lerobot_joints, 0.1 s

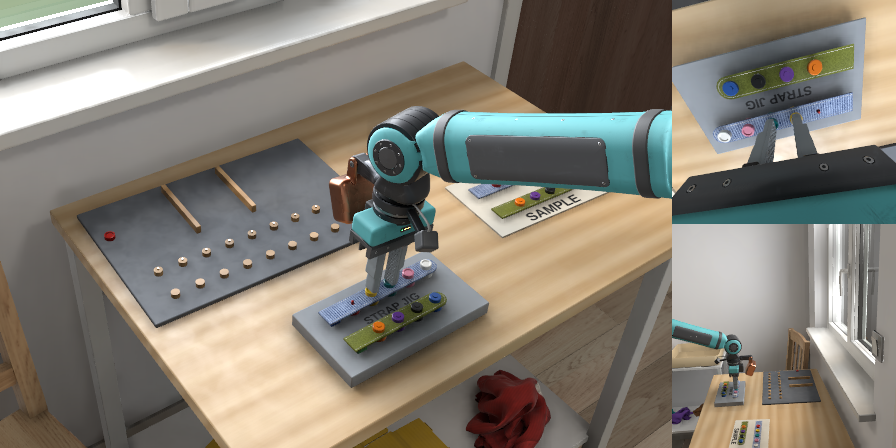R joints 2 -9 122 5 65 14, 547 4 58, 3 8 -100, 30 95 9, 24. Base. Camera 91 809 923, 43 -64 -64, -81 -59 4
{"j1.pos": 1.7, "j2.pos": -8.6, "j3.pos": 121.7, "j4.pos": 5.3, "j5.pos": 65.3, "j6.pos": 13.6, "grip.pos": 22, "forward.pos": 0.0, "left.pos": 0.0, "turn_left.pos": 0.0}

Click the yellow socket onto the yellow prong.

{"j1.pos": 1.6, "j2.pos": -8.0, "j3.pos": 123.0, "j4.pos": 5.1, "j5.pos": 63.4, "j6.pos": 13.7, "grip.pos": 22, "forward.pos": -0.2, "left.pos": -0.1, "turn_left.pos": 0.0}
